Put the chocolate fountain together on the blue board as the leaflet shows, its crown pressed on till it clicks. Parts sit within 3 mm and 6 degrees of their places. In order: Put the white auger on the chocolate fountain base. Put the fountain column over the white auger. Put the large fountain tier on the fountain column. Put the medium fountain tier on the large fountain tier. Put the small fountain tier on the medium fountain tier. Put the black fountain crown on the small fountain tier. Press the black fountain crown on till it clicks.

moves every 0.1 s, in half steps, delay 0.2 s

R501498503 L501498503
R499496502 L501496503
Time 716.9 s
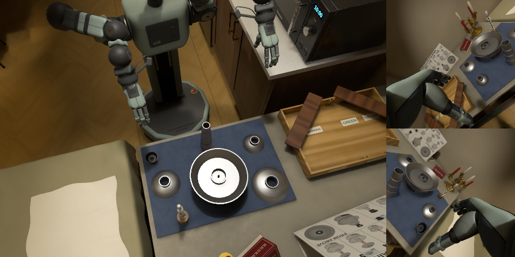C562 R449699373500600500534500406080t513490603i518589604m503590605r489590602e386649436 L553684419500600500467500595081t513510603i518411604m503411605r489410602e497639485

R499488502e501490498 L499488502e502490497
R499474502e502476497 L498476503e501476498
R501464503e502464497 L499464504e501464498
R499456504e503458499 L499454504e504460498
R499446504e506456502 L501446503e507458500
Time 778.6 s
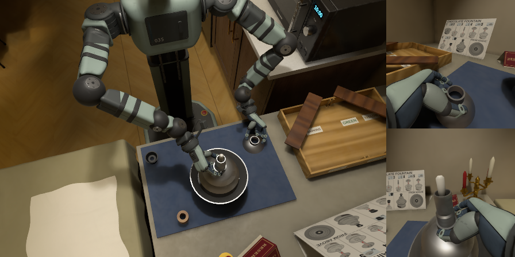C562 R514725331578562499498501400024t513515604i513567605m505538553r491536547e418659367 L556767376477561424404500529038t512496605i513427605m505463563r492466555e581696445

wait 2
R499498502t501507499i500493499 Lt500499499i500504500
Rt501500500i500499500 Lt500498499i500505500
Rt500499500i500501500 Lt500497500i500505500
Lt500495500i500505500
Rt500499500i500501500 Lt500495500i500505500
Lt500496500i500505500
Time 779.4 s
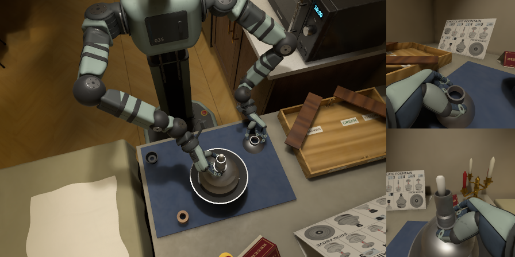C562 R514725331578562499497501400027t513513604i513569605m505538553r491536547e418659367 L556767376477561424404500529031t513492604i513433605m505463563r492466555e581696445

Rt500495500i500505500 Lt500496500i500505500
Rt500490500i500508500m500499504r500499504 Lt500496500i500505500
Rt500490500m500500505r500498505 Lt500496500i500505500
Ri500503500m500500505r500498506 Lt500497500i500503500m500500499
Rm500500505r500499505 Lt500492499i501508498m500500498r500500499
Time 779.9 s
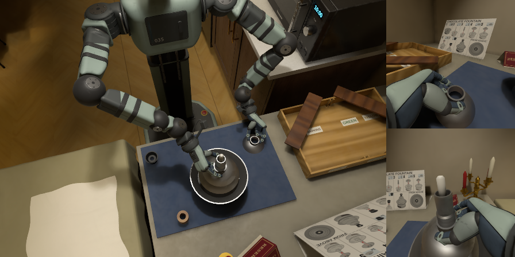C562 R514725331578562499498501400039t513505604i513577605m505537556r492534550e418659367 L556767376477561424404500529024t513487605i513438606m505463563r492466555e581696445

Lt501486498i502513497m500500497r500500497
R487490501m500499503 L496486502t501486498i502513497m500500497
R471478500 L494464501t501484497i502514496m500500497
R451462502 L492438497m500500497r500500498
R434450502e432468506 L488416492500504500500r500500498e523462515
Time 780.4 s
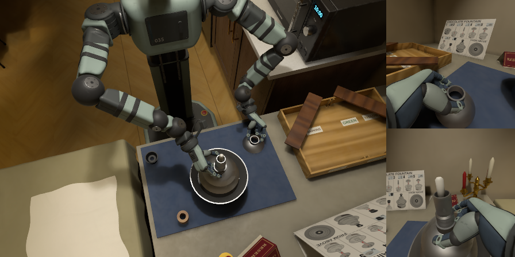C562 R512723330578562498497501400042t513502604i513577605m505536562r492533555e415657367 L556763376477561424404500529022t512486604i513440605m505463559r492466552e582694445

R425456506498496503500e424470510 L478406483500510500500i501515497m500500497r500500498e526454519
R425478513496490509500r500500501 L468402476500516500500
R432502520494486517500 L463404469500520500500m500500498r500499498
R439526525490482522500 L461406465500522500500m500500498
R448538526489478524500 L461410468500522500500
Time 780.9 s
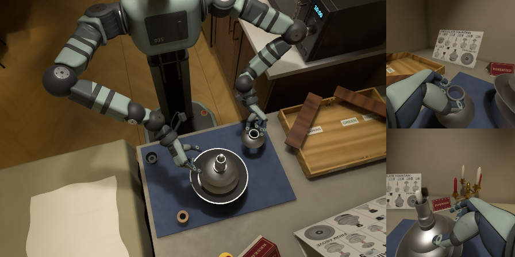C562 R493716333574567501504498400042t513502604i513577605m505536562r492533556e397649370 L549739370469562428408500539021t512485604i513439605m505463555r492466550e588681449

R455538525490480522500 L465418473499520502500m500499498r500499498e516432513
R455536525491482521500 L468426476500518500500e508428498
R455536525491482521500 L468426476502518501500e503428481
R455536525490482522500 L469424475502518501500
R452538526490480522500 L468420472503518499500
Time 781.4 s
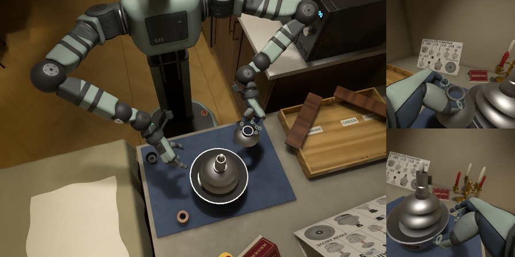C562 R480727340557582507523492403042t513502604i513577605m505536562r492533556e391648372 L539717362456561434417500555022t512485604i513439606m505462553r492465547e592663450

R451542528491478525500 L466414468503520499500
R447544530490478527500 L467414469501518498500
R447546530488478526500e482510505 L471424474501516498500
R448544533489478524500 L476442482500512500500
R448544533491478525500 L483460489500508500500
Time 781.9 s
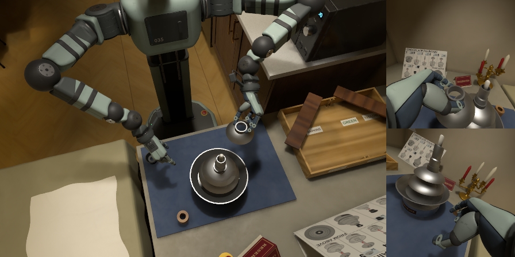C562 R466739348535594508544491410042t513502604i513577605m505536562r492533556e386649374 L530695354446562443428500569022t512485604i513439606m505462553r492465547e588648443

R449544531490478527500 L490476493500506500500
R449546531488478526500 L495488497
R453544529489478524500
R456538527491482521500 L499498502
R467528521494486517500
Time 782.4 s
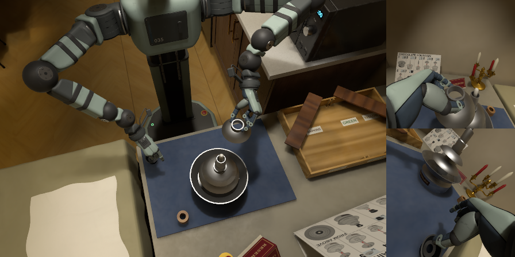C562 R453751355512599504561495421042t513502604i513577605m505536562r492533556e384651374 L528689352443562446431500572022t512485604i513439606m505462553r492465547e587644441

R479518515495490511500
R487510508
R492506505498498503500
hold
hold
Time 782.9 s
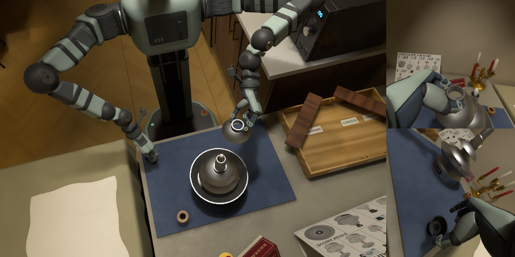C562 R446757359500600500569500428042t513502604i513577605m505536562r492533556e384653374 L528689352443562446431500572022t512485604i513439606m505462553r492465547e587644441

R499498502 Lt503486497i502515496r500499500
hold
hold
L501498503
hold
Lt500485497
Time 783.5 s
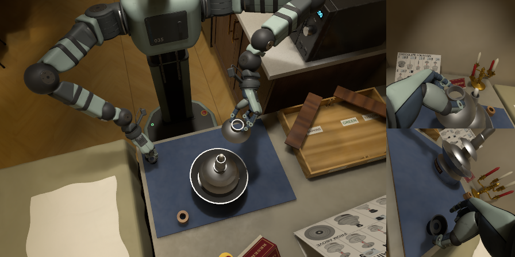C562 R446757359500600500569500428042t513502604i513577605m505536562r492533556e384653374 L528689352443562446431500572022t514486604i513440605m505462553r492464547e587644441

hold
hold
L488498485
L477498466498500499500
L464500445
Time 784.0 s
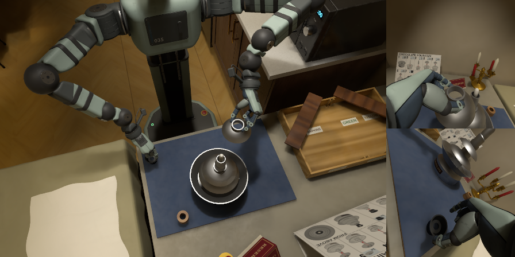C562 R446757359500600500569500428042t513502604i513577605m505536562r492533556e384653374 L528689352443562446431500572022t513485604i513440605m505462553r492464547e587644442

L457502434498500496500
L453510429498500496500
L458520437498500496500
L473538461
L489552488e492540476
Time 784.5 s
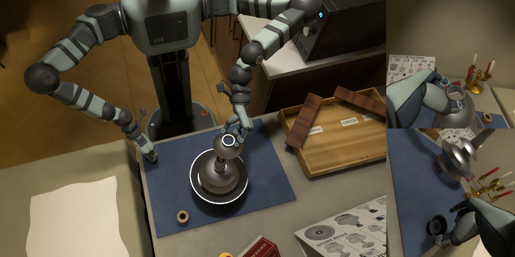C562 R446757359500600500569500428042t513502604i513577605m505536562r492533556e384653374 L518691337444562445431502572022t513485604i513440605m505462552r492464547e578641425

L499544502e500536488
R502498504 L502528504
L501514503
L501508503
hold
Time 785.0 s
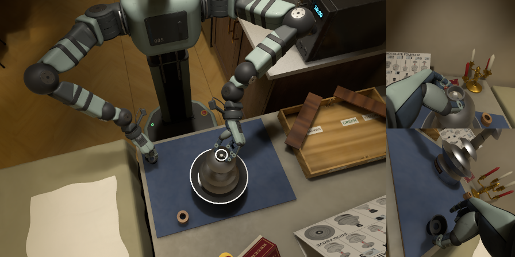C562 R446757359500600499569500428042t513502604i513577605m505536562r492533556e384653374 L515701331445562444431504572022t513485604i513440605m505462552r492464547e574648418

hold
hold
hold
hold
hold
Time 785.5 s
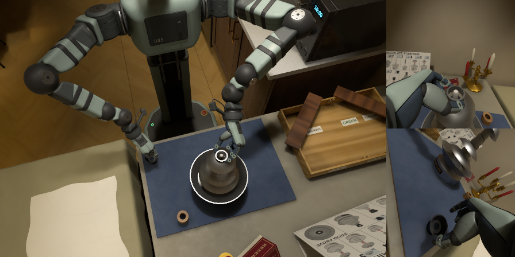C562 R446757359500600500569500428042t513502604i513577605m505536562r492533556e384653374 L515703331445562444431503572022t513485604i513440605m505462552r492464547e575648418

hold
Rm500500501
Rt500497500i501503500m500501510r500499504
Rt500493500i503508500m499509527r500501521
Rt500490499i504510499m498534539r498523542
Rt500491499i504508499m499550531r497547541
Rm500537514r497553522
Rm500522501r500531504
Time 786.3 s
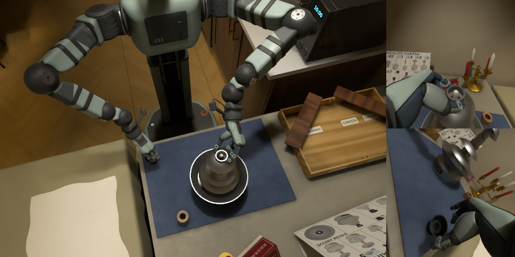C562 R446757359500600500569500428072t513492604i517587605m503566604r489553599e384653374 L515702331445562444431503572022t513485604i513440605m505462553r492464547e575648418

Rm500510499r501516498
hold
R500506500t500503501i500493501m500495500r500498499 L501504503
R503522495t500504501m500495500r500496500 L501514503
R504536493t500504501m500495500r500495500 L501524503
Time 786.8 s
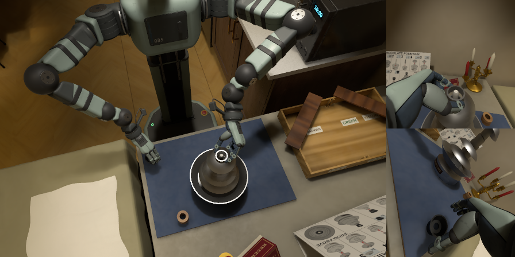C562 R446757359500600500569500428080t513490603i518589604m504589605r489589602e384653374 L515703331445562444431503572022t513485604i513440605m505462552r492464547e575648418

R502542497t500505500m500497500r500497500 L499528502501500503500
R500540500t500504501i500498500m500499500 L499530502
R499534502t500509502i500495501m500498500 L501530503
R499522504t500502500i500499500m500499500 L499528504
R499508504t500499499i500502500 L499526504
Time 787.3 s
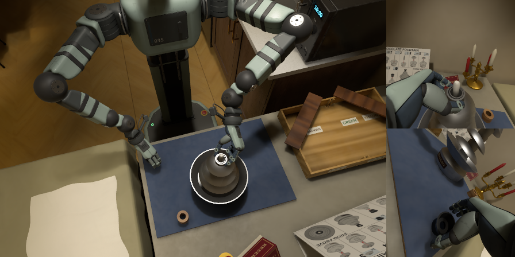C562 R446768357500600500569500428070t513498605i518580605m504582605r489582602e388662372 L515711331444562445431502572022t513485604i513440605m505462552r492464547e574653417

R499500502500500500500 L501518503
L501508503502500501500
hold
hold
hold
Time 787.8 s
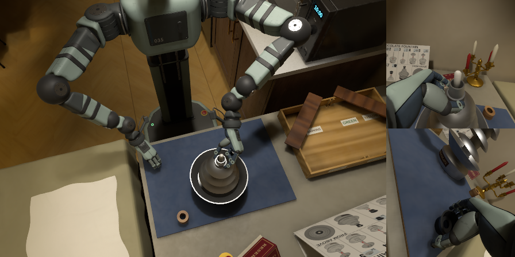C562 R446769358500600500569500428072t513497604i518582605m504582605r489582602e388663372 L515715331444562445431501572022t513485604i513440605m505462552r492464547e574655416

hold
R502500501
hold
hold
R501498503
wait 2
Rt500504500i500497500m500496500r500497500 Lt501493499i501508498
Rt500506500i500495500m500495500r500495500 Lt499500500i500501500
Rt500506500m500495500r500495500 Lt500501500i500499500
Rt500505500i500496500m500495500r500495500
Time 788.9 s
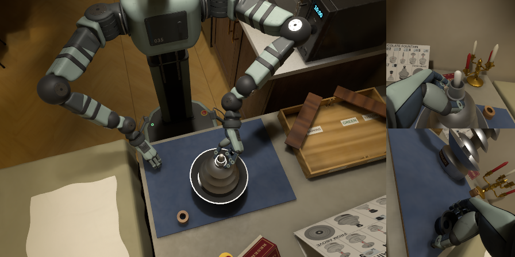C562 R447769358500600500569500428070t513498604i518581605m504581605r489581602e389663372 L515715331444562445431501572022t513486604i513440605m505462552r492464547e574655416

Rt500506500i500495500m500495500r500495500 Lt500501500i500499500
Rt500505500m500495500r500495500
Rt500505500i500496500m500495500r500495500 Lt500505500i500495500
Rt500505500i500495500m500495500r500495500 Lt500507500i500491500m500501504r500501504
Rt500505500i500495500m500495500r500495500 Lt500508500i500490500m500502506r500503505
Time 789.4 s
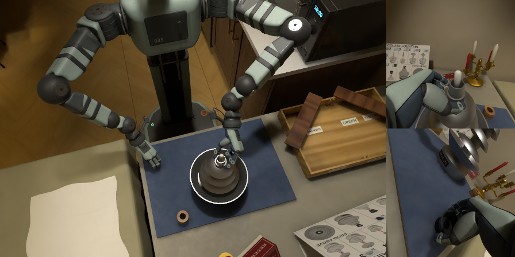C562 R447769358500600500569500428053t513507604i518573605m504572605r490573602e389663372 L515715331444562445431501572025t513488604i513437605m505462552r492464547e574655416

Rt500504500i500495500m500495500r500495500 Lt500504500m500501507r500502506
Rt500504500i500495500m500495500r500495500 Lm500500505r500501504
Rt500499500i500495500m499500500r500495500 Lm500499504r500500503
Ri500495500r500495500 Lr500500502
Ri500495500m500501500r500495500
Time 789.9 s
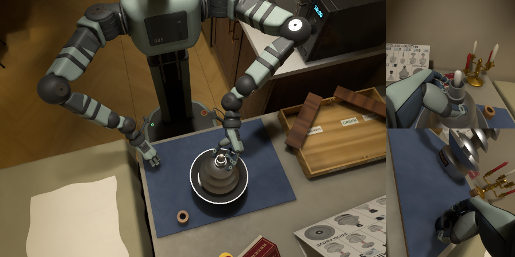C562 R447769358500600500569500428040t513512604i517565605m504566606r490565602e389663372 L515715331444562445431501572038t513495604i513427605m505464560r492466554e574655416

Rt500505500i500499500m500498500r500497500
Rt500513498i500496499m500496499
Rt501520497i500493499m500494499r500498499
Ri500492498r500497499
R501488503t500517497i500490498m500493499e491496503 L506492509
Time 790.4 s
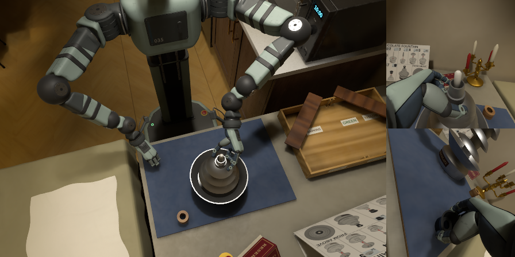C562 R447769358500600500569500428039t513512604i518563605m503565605r489560602e389663372 L515715331444562445431501572038t513495604i513427605m505463562r492466555e574655416

R501468503e485478505 L517478521
R499446502 L530464534
R499428502 L543452547
R504414501 L554448557
R510402499 L565450561
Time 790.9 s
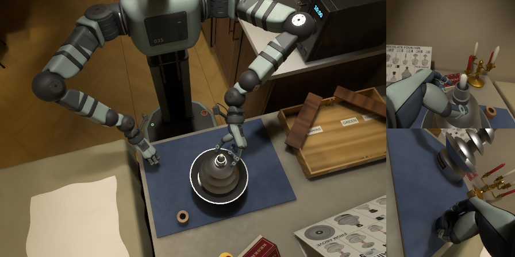C562 R446761358500600500569500428036t514514604i518562605m503565605r489560602e385655374 L520710336444562445431501572038t513495604i513427605m505463562r492466555e580651425

R520396494 L570462557
R531396489 L567474551
R543400485e531424515 L556484542
R554408480 L539490528
R564416475 L522492517
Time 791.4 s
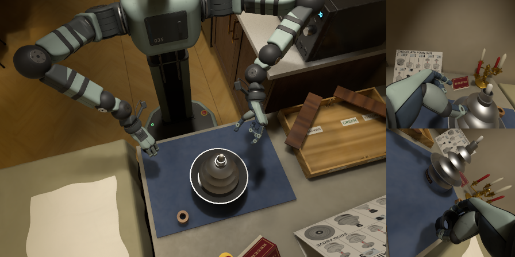C562 R452734356500600500569499428036t514514604i518562605m503565605r489560602e387633378 L538699350444562445431502572038t513495604i513426605m505463562r492466555e591651449

R572424470 L511496509
R576428471 L502498504499500502500
R578428472
R579428470 L498498503
R579430470 L498498503
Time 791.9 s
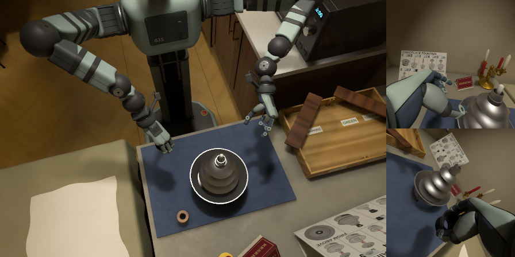C562 R471713348500600500569500428036t514514604i518562605m503565605r489560602e403618381 L543698353443561445431501572038t513495604i513426605m505463562r492466555e592652454

R583436471
R587446469
R589456465
R587468466
R579478470
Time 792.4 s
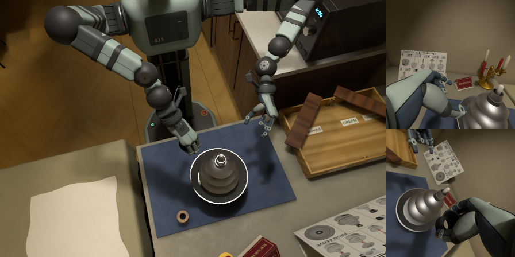C562 R494696338500600500569500428036t514514604i518562605m503565605r489560602e423614383 L543698353443561445431501572038t513495604i513426605m505463562r492466555e592652454

R567488474
R551492481
R534496489
R519498493
R507500497t499516497i499490498m501493498r501497499
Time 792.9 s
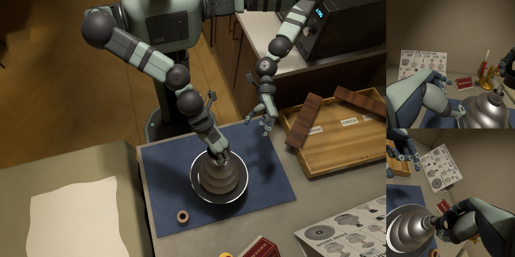C562 R512692331500600500569500428036t514514604i518562605m503565605r489560602e438619383 L543698353443561445431501572038t513495604i513426605m505463562r492466555e592652454

R500500500
R497498501
R497498501
hold
hold
hold
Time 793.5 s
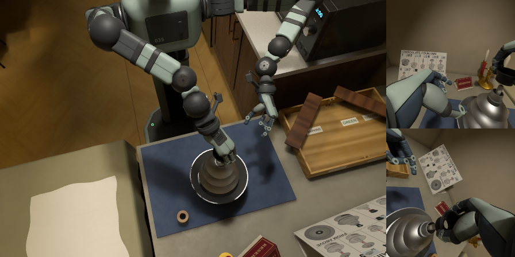C562 R516692329500600500569500428036t513514604i518562605m503564605r490560602e441621383 L543698353443561445431501572038t513495604i513426605m505463562r492466555e592652454

hold
R493498503 L494498501
hold
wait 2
R499500509498500499500
R499504516494500498500
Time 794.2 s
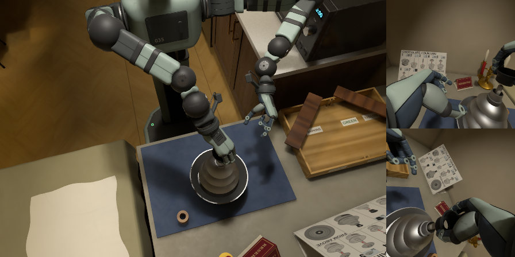C562 R515692330500600500569500428036t513514604i518562605m503564605r490560602e441621383 L542698353443561445431501572038t513495604i513426605m505463562r492466555e592652454

R498512513e497508493
R497522508
R496528502
R497528501 L497500501
R497528501
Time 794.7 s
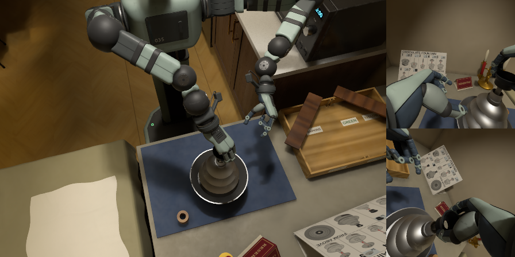C562 R516696332501600497569497428036t513514604i518562605m503564605r490560602e440622382 L542698353443561445431501572038t513495604i513426605m505463562r492466555e592652454

R498528503
R497526505
R496522502
R496514502
hold
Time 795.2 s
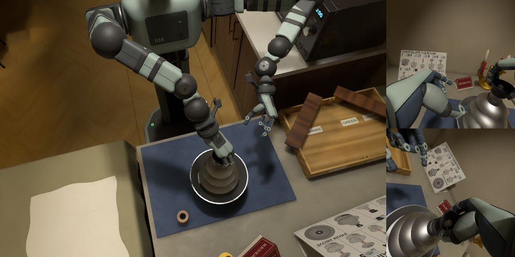C562 R516703332501600497569497428036t513514604i518562605m503564605r490560602e441626380 L542698353443561445431501572038t513495604i513426605m505463562r492466555e592652454

hold
Rt499513498i500493499m500495499r500498500
Rt500504500i500498500m500498500r500499500
Rt500499500i500501500m500501500r500501500
hold
Rm500501500r500501500
Rt500499500i500501500r500501500
Rt500497500i500503500m500503500r500503500
Rt500493500i500509500m500506500r500509500
Rt500491500i500512500m500509500r500513500
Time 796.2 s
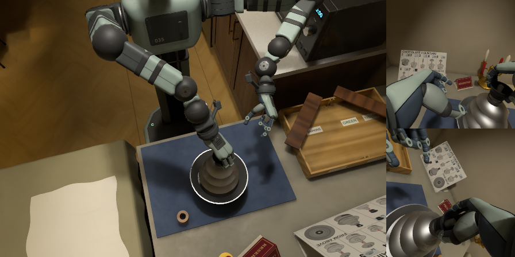C562 R516705331501600497569497428041t513512604i518565605m503567605r489563602e441626380 L542698353443561445431501572038t513495604i513426605m505463562r492466555e592652454

Rt500492500i500510500m500508500r500512500
Ri500505500
hold
hold
hold
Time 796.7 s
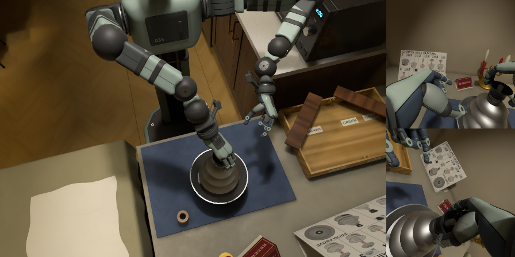C562 R516705332501600497569497428062t513502604i518577605m503577605r489577602e441626380 L542698353443561445431501572038t513495604i513426605m505463562r492466555e592652454

R496496502
R496480502
R496464499
R494464498503500499500
R493472500504500501500
R493482500503500502500
R496492499
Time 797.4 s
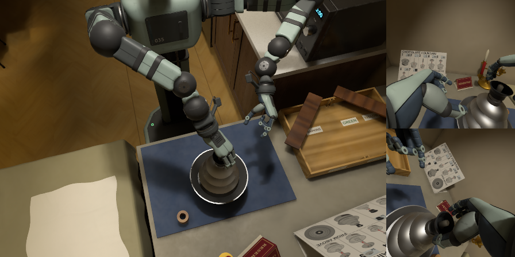C562 R515699331501600498569498428062t513502604i518577605m503577605r489577602e440623381 L542698353443561445431501572038t513495604i513426605m505463562r492466555e592652454

R497496501
hold
hold
hold
Rt499505500i500497500m500497500r500496500
Rt499509500i500493500m500493500r500493500
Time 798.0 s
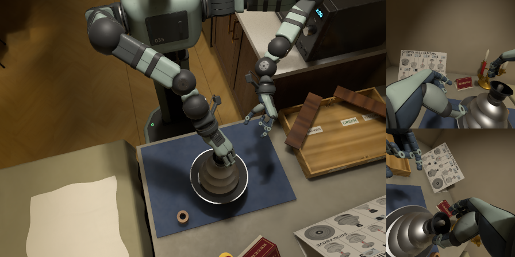C562 R515697331500600499569500428062t513502604i518577605m503577605r489577602e440622382 L542698353443561445431501572038t513495604i513426605m505463562r492466555e592652454

Rt500506500i500490500m500490500r500490500
Rt500505500i500495500m500495500r500495500
Rt500505500i500495500m500495500r500495500
Ri500496500m500496500
Rt500505500m500498500r500497500
Rt502520496i499488498m500493498
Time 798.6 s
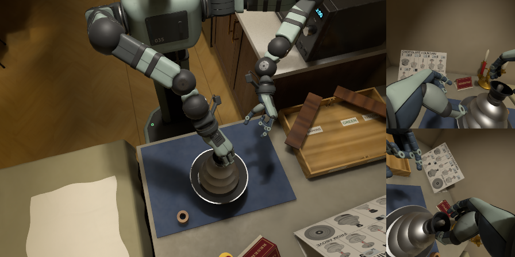C562 R515697331500600499569500428042t512512604i518567605m503567606r489567602e440622382 L542698353443561445431501572038t513495604i513426605m505463562r492466555e592652454

R497504501t500501500i500499500m500499500
R498514499
R500520500
R499524502
R496528502t500498500i500502500
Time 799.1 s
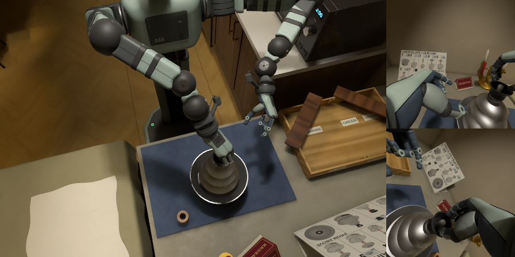C562 R515699331500600500569500428034t513517604i518563605m503564605r489565602e441624381 L542698353443561445431501572038t513495604i513426605m505463562r492466555e592652454

R495536504m500503500
R496540502t500498501
R496540502i500503500
Rm500503501
Rt501497501i500504501
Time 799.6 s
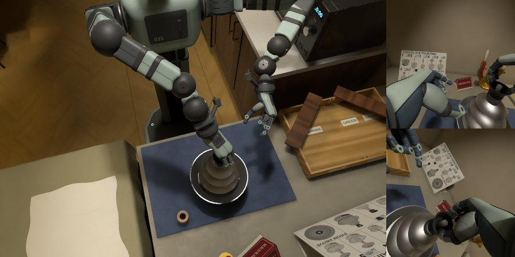C562 R515699331501600498569498427035t512515604i518563605m503563605r489565602e441625381 L542698354443561445431502572038t513495604i513426605m505463562r492466555e592652453

hold
R494524501t501492501i500508501m500508501r500504500
R494496501t502487501i500514500m501513501r500507500
R486464503t502481500i500519499m501518500r500510500
R470428502t500486500i500517499m501518499r500511500
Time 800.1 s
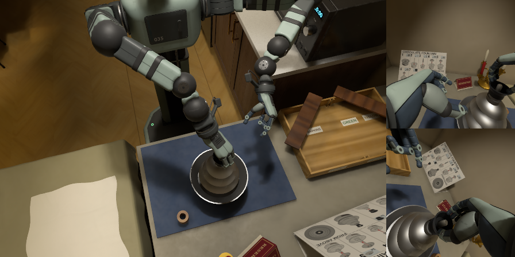C562 R515699331500600499569499427038t512514604i517564605m503566605r489567602e441625381 L542698353443561445431501572038t513495604i513426605m505463562r492466555e592652453

R439424506t499493500i500507500m500508500r500509500
R406452508t499499500i500500501m499500500
R397478504i500497501e412478495
R407492499
R432496499m500499500
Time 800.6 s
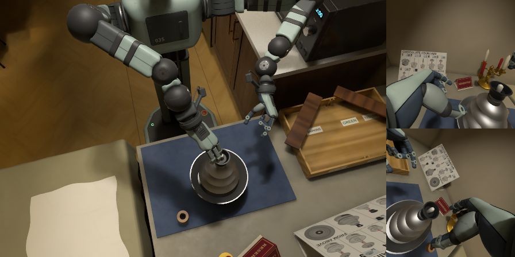C562 R498686331500600499569499428071t513498605i518582605m503582605r489581602e424613384 L542698354443561445431501572038t513495604i513426605m505463562r492466555e592652454

R456496502502500501500m500499500
R475496505
R486498503
R492498502
hold
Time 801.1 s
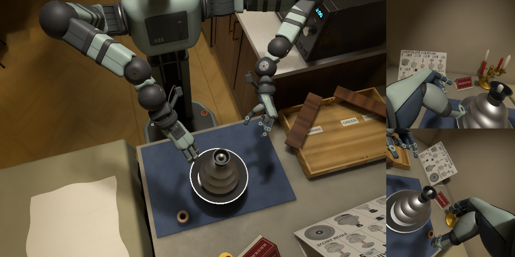C562 R487685331500600500569500428070t513498605i518581606m503581605r489581602e414612385 L542698353443561445431501572038t513495604i513426605m505463562r492466555e592652454

hold
hold
hold
hold
hold
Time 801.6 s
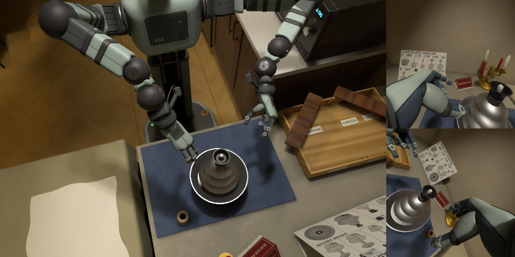C562 R486685331500600500569500428070t513498605i518581606m503581605r489581602e414612385 L542698353443561445431501572038t513495604i513426605m505463562r492466555e592652454

hold
hold
hold
hold
hold
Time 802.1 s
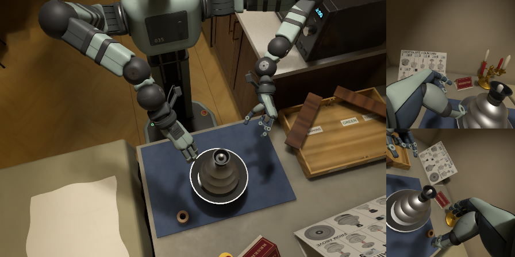C562 R486685331500600500569500428070t513498605i518581606m503581605r489581602e414612385 L542698353443561445431501572038t513495604i513426605m505463562r492466555e592652454

done
